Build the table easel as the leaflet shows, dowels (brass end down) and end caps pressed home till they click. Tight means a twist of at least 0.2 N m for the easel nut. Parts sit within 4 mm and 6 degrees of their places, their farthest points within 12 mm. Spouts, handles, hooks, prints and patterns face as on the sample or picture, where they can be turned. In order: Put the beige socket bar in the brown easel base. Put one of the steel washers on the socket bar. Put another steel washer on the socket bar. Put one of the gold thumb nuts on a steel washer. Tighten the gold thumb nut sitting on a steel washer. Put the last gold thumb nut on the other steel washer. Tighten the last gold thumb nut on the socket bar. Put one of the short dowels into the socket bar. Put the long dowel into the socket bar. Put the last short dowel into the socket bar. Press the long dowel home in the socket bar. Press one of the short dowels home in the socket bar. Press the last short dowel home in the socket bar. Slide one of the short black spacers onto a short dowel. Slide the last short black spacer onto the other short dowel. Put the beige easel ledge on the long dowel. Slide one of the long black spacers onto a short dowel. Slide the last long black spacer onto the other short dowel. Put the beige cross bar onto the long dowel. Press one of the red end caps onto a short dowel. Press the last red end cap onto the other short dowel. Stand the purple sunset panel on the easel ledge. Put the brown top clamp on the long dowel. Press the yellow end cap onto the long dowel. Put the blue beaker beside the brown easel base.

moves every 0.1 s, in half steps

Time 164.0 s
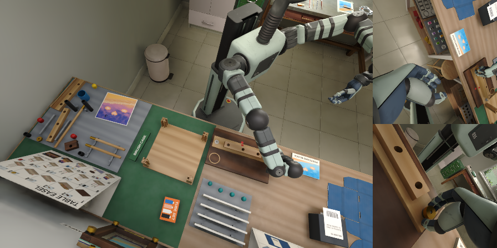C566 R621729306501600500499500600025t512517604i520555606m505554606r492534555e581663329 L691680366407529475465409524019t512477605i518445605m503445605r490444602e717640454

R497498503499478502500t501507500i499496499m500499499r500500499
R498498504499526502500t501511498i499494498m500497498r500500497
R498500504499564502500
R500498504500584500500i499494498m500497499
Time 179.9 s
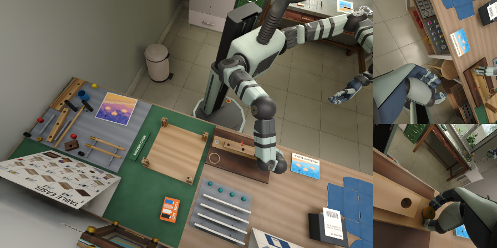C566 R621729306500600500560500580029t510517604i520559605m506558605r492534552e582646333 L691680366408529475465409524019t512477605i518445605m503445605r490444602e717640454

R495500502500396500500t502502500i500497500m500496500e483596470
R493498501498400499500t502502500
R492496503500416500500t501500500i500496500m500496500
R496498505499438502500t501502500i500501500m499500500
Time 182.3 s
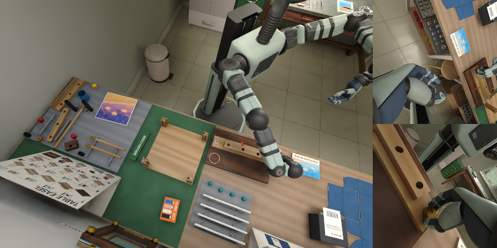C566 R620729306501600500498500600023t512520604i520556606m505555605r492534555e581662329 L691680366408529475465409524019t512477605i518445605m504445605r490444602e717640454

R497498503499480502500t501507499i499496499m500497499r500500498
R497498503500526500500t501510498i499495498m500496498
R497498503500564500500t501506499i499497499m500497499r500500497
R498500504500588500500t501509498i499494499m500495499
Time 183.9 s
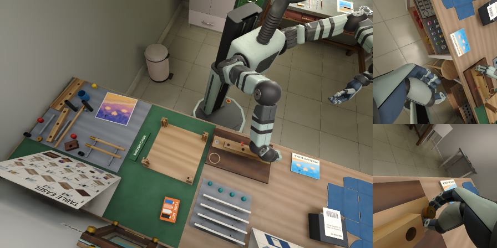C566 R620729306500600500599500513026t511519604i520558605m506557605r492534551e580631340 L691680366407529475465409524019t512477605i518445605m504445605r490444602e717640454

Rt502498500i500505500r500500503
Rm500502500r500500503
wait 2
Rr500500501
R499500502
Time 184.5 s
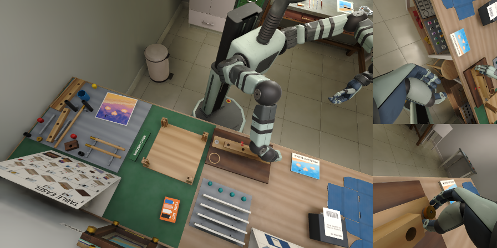C566 R620729306500600500599500513033t512516604i520563605m506562605r492534555e580631340 L691680366407529475465409524019t512477605i518445605m503445605r490444602e717640454

R501500503498490499500
R502500501497474501500
R500500500497446501500
R499500502500424500500
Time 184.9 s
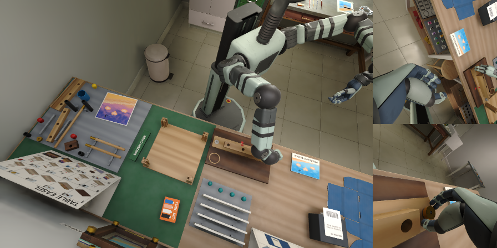C566 R621729306500600499592501540033t512516604i520563605m506562605r492534555e581635338 L691680366407529475465409524019t512477605i518445605m504445605r490444602e717640454

R498500504500414500500
R497500503500412500500
R498498505502412501500
R496500505502412501500t500501500i500498500m500499500
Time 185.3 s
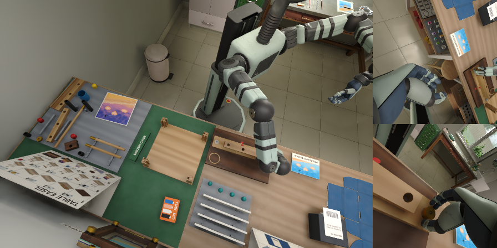C566 R621730306500600500549500587033t512516604i520563605m506562605r492534555e581649332 L691680366408529475465409524019t512477605i518445605m503445605r490444602e717640454

R495500502499412502500t500505500i500494500m500495500e498584479
R496498500497416501500t500508500i500495500m500492500
R497496503500428500500t500504500i500495500m500495500
R496498505502450501500t500504500i500494500m500495500
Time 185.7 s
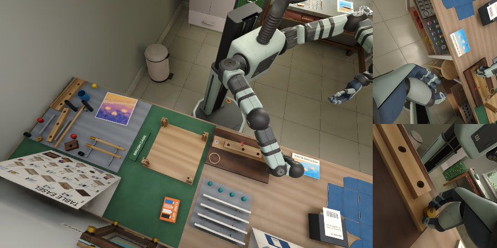C566 R620730306501600499495501600023t513521604i520557606m506556605r492534555e582662329 L691680366407529475465409524019t512477605i518445605m504445605r490444602e717640454

R498498505499492502500t500501500i500499500m499500500
R498498504499534502500t501506499i500498499m500498499r500500499
R499498502500570500500t501511498i499497499m500497499r500500497
R498500504501592498500t501512497i499496499m500496499e482440505
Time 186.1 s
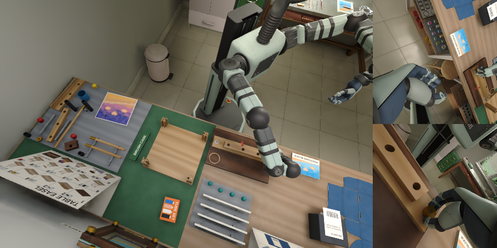C566 R621730306500600499526501597021t512522605i520556605m506555605r492534554e581660329 L691680366407529475465409524019t512477605i518445605m503445605r490444602e717640454

R500498504501604498500t502510498
R500498504500606500500t502510498i500496499m499496499r500500498
R499498502500608500500t503512497i500495499r500500498
R499498502498606499500t503510498i500496499e495420535
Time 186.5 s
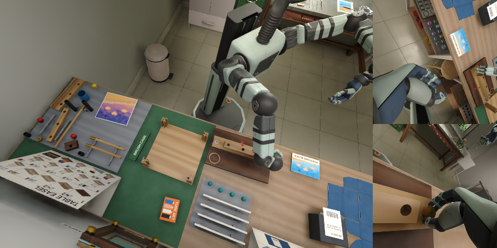C566 R621730306500600500586500551020t511522605i520555605m505554605r492534551e581641335 L691680366407529475465409524019t512477605i518445605m503445605r490444602e717640454

R499498502498588499500t501504500i499499500m500499500r500500501
R498498504498562499500t500499500i499501500m501500500
R499500502500518500500m501501500
R501500503500472500500t501499500i500501500
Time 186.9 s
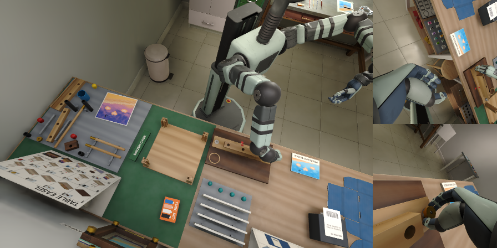C566 R621730306500600499597500522023t511520605i520556605m506555605r492534552e580632340 L691680366407529475465409524019t512477605i518445605m503445605r490444602e717640454

R501500503500430500500i500502500m500501500
R499498502500406500500t500498500i500503500m500503500
R498500504500394500500t500496499i500506500m500506500r500500501
R498500505500392500500t501504500i500498500m500498500r500500503
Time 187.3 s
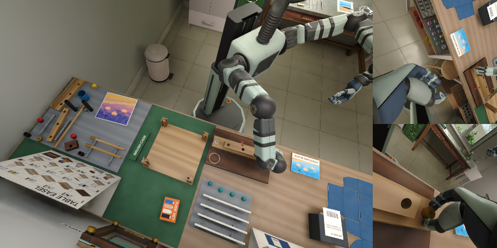C566 R621730306501600499561500579030t512517605i520560605m506559605r492534553e581645333 L691680366408529475465409524019t512477605i518445605m503445605r490444602e717640454

R496500505499392502500t501507500i500495500m500495500
R494498499499396502500t501502500i500495500m500495500e503592479
R494498499499414502500t501503500i500497500
R496496505500438500500t500506498i500498499m500499499
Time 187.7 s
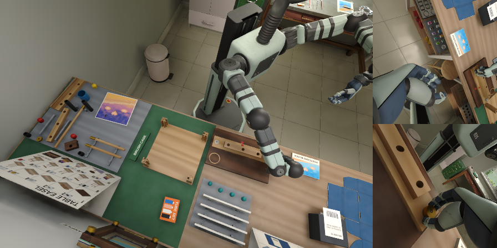C566 R621730306501600499498501600022t513521605i520557606m506555606r492534555e582662329 L691680366407529475465409524019t512477605i518445605m503445605r490444602e717640454

R496498505499484502500t501511497i500495498m500496498r500500498
R497498503499530502500t501511497
R497498503500568500500t500509498r500500497
R498498504501590498500t502510498i499495499
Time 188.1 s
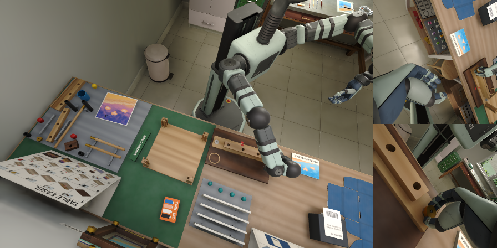C566 R621730306500600499523501597019t510523604i520555605m506554605r492534553e581660329 L691680366407529475465409524019t512477605i518445605m503445605r490444602e717640454

R500498504501602498500t503511497i499495499m499495498r500500498e494418517
R498498504500608500500t505511497r500500498
R497498503500610500500t506512497m499497499r500500498
R497498503500608500500t506510498i499497499m500498499
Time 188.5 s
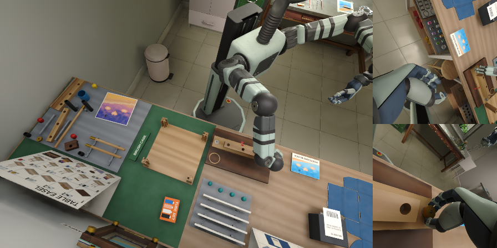C566 R621730306500600500584500554018t509523604i520554605m505553604r492534551e581641335 L691680366407529475465409524019t512477605i518445605m504445605r490444602e717640454

R497498503500592500500t503504500i500499500m500499500
R497498503500570500500t500499500i499500500m501500500r500500501
R497498503500536500500t501498500i500499500m500501500
R497498503500504500500i500500499m500502500
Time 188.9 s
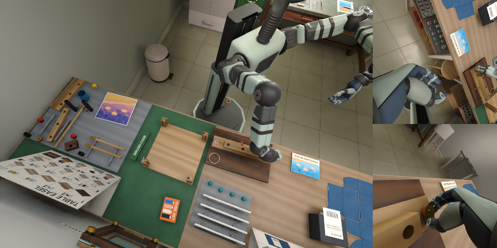C566 R621730306500600500599500517020t508522604i520556605m505553604r492534551e580632340 L691680366407529475465409524019t512477605i518445605m503445605r490444602e717640454

R497498501499488502500t501498500i500501500m500502500
R499500502500482500500t501497500i500502500m500503500
R499500502500482500500t501495500i500505500m500507500r500500501
R497498501498480499500t503496501i500505500m500507501r500500503
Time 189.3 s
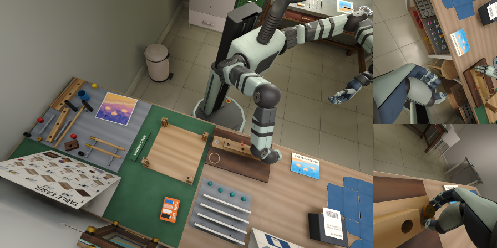C566 R621730306500600499596500529028t509518604i520559605m505558604r492534552e580634339 L691680366407529475465409524019t512477605i518445605m503445605r490444602e717640454

R499496502498454499500
R500498504500418500500t503499500r500500503
R501500503502398501500m500501500
R498502504502392501500t501503500i500499500m500499500
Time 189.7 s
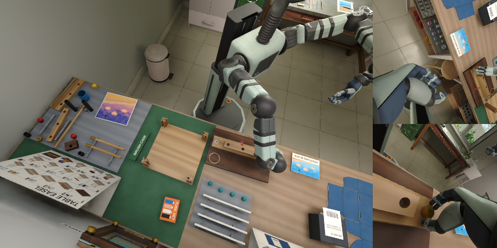C566 R621729306500600500570500571032t512517604i520562605m505561605r492534555e581644333 L691680366408529475465409524019t512477605i518445605m503445605r490444602e717640454

R495502502499392502500t501505500i500496500m500495500e495604467
R493498501497394501500i500492500
R493496501500414500500t500504500i500496500m500495500
R494496504500436500500t500504500i500501500m500495500
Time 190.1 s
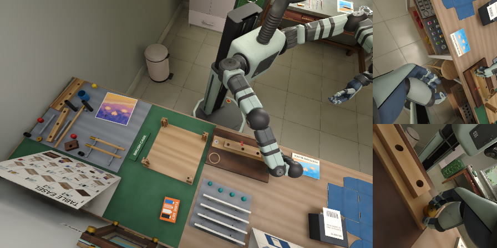C566 R621730306501600499505501600024t513521604i521559606m505557605r492534555e582662329 L691680366408529475465409524019t512477605i518445605m503445605r490444602e717640454

R497498503499478502500m500499500
R497498501499524502500t500504500m500501500
R496500500500566500500t500501500i499497500m500498499
R498500504500592500500t500504498i499495499m500495498r500500499e484440506
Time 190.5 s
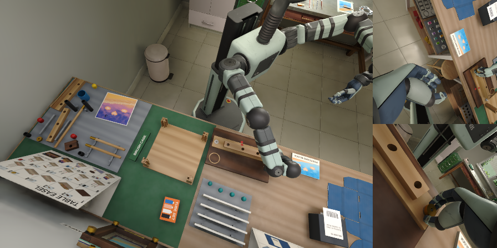C566 R621730306500600499523501597021t512524604i520560606m505557606r492534555e581661329 L691680366407529475465409524019t512477605i518445605m503445605r490444602e717640454

R500498504500604500500t501508498i499493499m500492498r500500497
R499496502500608500500t502510497m500493498e500404529
R497496501501610498500t504512497m500496499
R497498503498608499500t504510497m500499499r500500498
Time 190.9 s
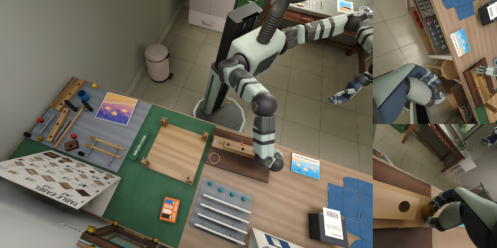C566 R621730305500600500585500553016t509525604i520557605m505552604r492534552e580641334 L691680366407529475465409524019t512477605i518445605m503445605r490444602e717640454

R497498503498592499500t502504499i500499500m499500500r500500499
R496498505500568500500t501498501i500501500m500501501r500500501
R498498504500540500500t501496501m500502501
R498498504500516500500i500502500m500502500
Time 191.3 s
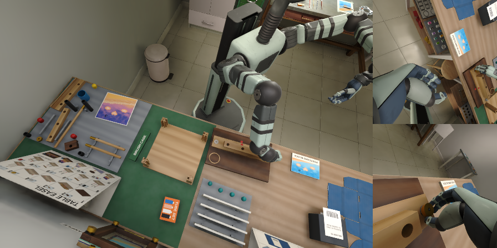C566 R620730305500600499599500514018t510524604i520558605m505553605r492534553e580631340 L691680366407529475465409524019t512477605i518445605m504445605r490444602e717640454

R499500502500504500500t501497500m500502500
Rt501497500i500503500m500503500
Rt501494500i500505500m500507500r500500501
Rt501495500i500503500m500507500
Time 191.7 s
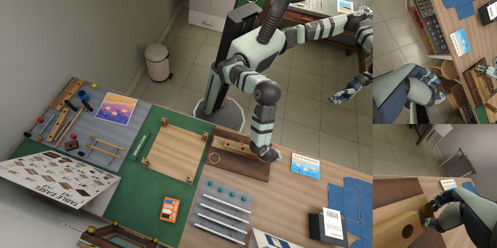C566 R620730305500600499599500513027t511520604i520562605m505557605r492534553e580631340 L691680366407529475465409524019t512477605i518445605m504445605r490444602e717640454

Rt502496500m500506500r500500502
hold
R499498502
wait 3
R498498504
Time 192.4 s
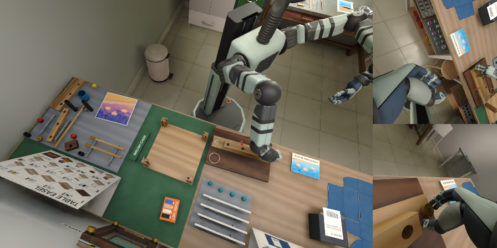C566 R621730306500600499599500513032t512517604i520563605m505562605r492534555e580631340 L691680366407529475465409524019t512477605i518445605m503445605r490444602e717640454

R498498510500490500500
R496498514500472500500
R498498510500446500500
R498498505500426500500
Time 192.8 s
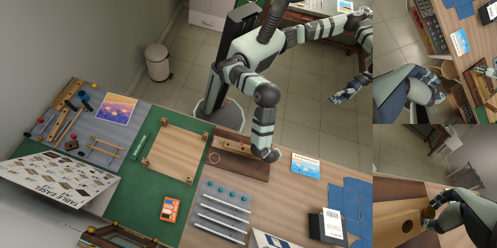C566 R620729307500600499594500533032t512517604i520563605m505562605r492534555e581633339 L691680366407529475465409524019t512477605i518445605m504445605r490444602e717640454

R498500504500414500500
R499500502500412500500
R498500504502412501500
R496500505502412501500t500501501i500498500m500499501
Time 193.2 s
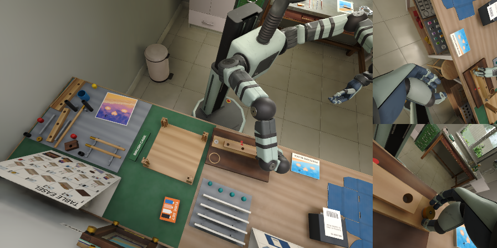C566 R621729308500600500549500587032t512517604i520563605m505562605r492534555e582647333 L691680366407529475465409524019t512477605i518445605m504445605r490444602e717640454

R495500502500412500500t500505501i500495500m500496501
R496498500498416499500t500505500i500491500m500492500
R495498502500430500500t500506500i500495500m500495500
R496498505499452502500t500506500i500495500m500494500
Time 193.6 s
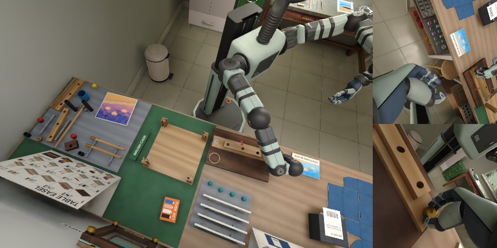C566 R620730308501600500496500600022t512521605i520556606m505556605r492534555e582661329 L691680366407529475465409524019t512477605i518445605m504445605r490444602e717640454

R498498505499492502500t500501500i500499500m500498500
R498498504500534500500t500504499i499496499m500498499
R498500504500572500500t501510497i499495498m500497498r500500498e484460501
R498500504500594500500t501513496i499494498m500496498e490426513
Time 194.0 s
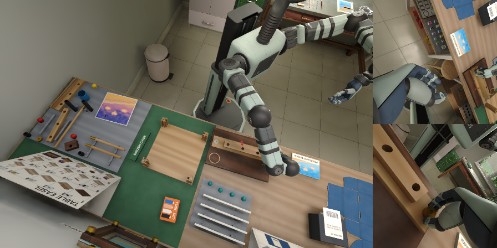C566 R620730308500600500526500596020t510522605i520554605m505554605r492534554e582658330 L691680366407529475465409524019t512477605i518445605m503445605r490444602e717640454

R498498504500606500500t503513496r500500498
R499496502500604500500t506513497i499494499m500495499r500500498
R497496501500580500500t509513497m500494498r500500498
R498498504500476500500t510513497r500500498
